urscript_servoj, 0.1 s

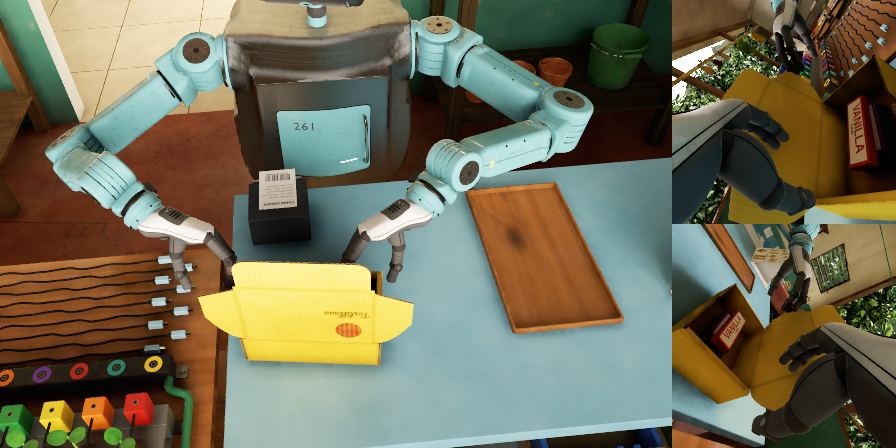R joints 70 55 -39 104 95 -61 -43, 574 -209 1020, 43 18 -88, 23 93 30, 70, tips 15 4 124, 21 89 126, 4 90 125. L joints 95 42 -76 105 75 -39 -7, 591 53 1016, 43 -23 -87, -31 87 -38, 66, tips 15 -6 124, 21 -87 126, 4 -87 125. Torso joints 226. Base. Camera 1199 -13 1796, -68 2 -73, 7 100 -4
servoj([1.2259, 0.9616, -0.6823, 1.8092, 1.6536, -1.0637, -0.7551]) # right
rq_move(69) # right
set_thumb([0.015, 0.004, 0.124]) # right
set_index([0.021, 0.089, 0.126]) # right
set_middle([0.004, 0.090, 0.125]) # right
servoj([1.6532, 0.7389, -1.3236, 1.8309, 1.3174, -0.6872, -0.1137]) # left
rq_move(81) # left
set_thumb([0.015, -0.006, 0.124]) # left
set_index([0.021, -0.087, 0.126]) # left
set_middle([0.004, -0.087, 0.125]) # left
set_torso([0.226])
set_base([0.000, 0.000, 0.0000])

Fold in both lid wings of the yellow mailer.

servoj([1.1765, 0.9450, -0.6408, 1.7753, 1.7235, -1.0220, -0.9479]) # right
rq_move(64) # right
set_thumb([0.015, 0.003, 0.124]) # right
set_index([0.021, 0.091, 0.126]) # right
servoj([1.5805, 0.7491, -1.2344, 1.6783, 1.7407, -0.6722, -0.7765]) # left
rq_move(72) # left
set_thumb([0.015, -0.004, 0.124]) # left
set_index([0.021, -0.089, 0.126]) # left
set_middle([0.004, -0.089, 0.125]) # left
